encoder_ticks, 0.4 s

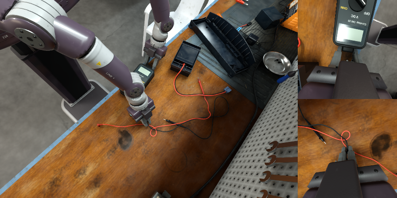R joints -31 83 9 51 -36 23 70, 576 60 33, 36 -5 -93, -13 -99 0, 8. L joints 29 44 71 44 36 33 -143, 395 290 23, 5 -34 -94, -99 -16 0, 36. Torso joints 938. Camera 672 -90 693, -22 33 -92, 74 66 6
1696,2995,2151,2630,1642,2314,2843,8,2373,2551,2855,2554,2463,2421,426,36,938

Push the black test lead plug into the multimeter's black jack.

1688,2888,2194,2718,1612,2288,2859,0,2373,2552,2855,2554,2463,2422,426,0,938
